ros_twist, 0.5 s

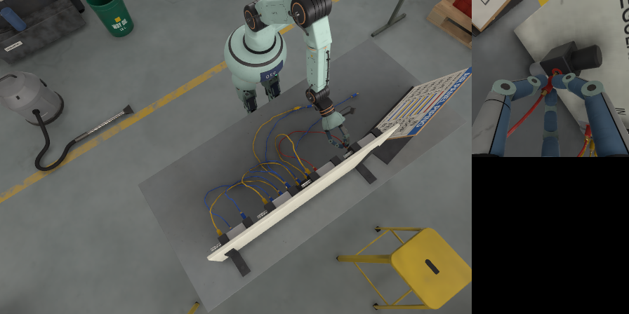R 634 -17 948, 86 0 -51, 26 -86 44, 9, tips 0 -13 146, 9 5 145, -12 8 146. Base. Camera 835 -601 2083, -35 14 -93, 55 83 -8

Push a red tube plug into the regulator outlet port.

twist: {linear: {x: 0.002, y: -0.001, z: -0.003}, angular: {x: 0.00, y: 0.00, z: 0.00}}
gripper: {position: 0.000}
thumb: {thumb_x: 0.000, thumb_y: 0.000, thumb_z: 0.000}
index: {index_x: 0.000, index_y: 0.000, index_z: 0.000}
middle: {middle_x: 0.000, middle_y: 0.000, middle_z: 0.000}
cmd_vel: {linear: {x: 0.000, y: 0.000}, angular: {z: 0.000}}
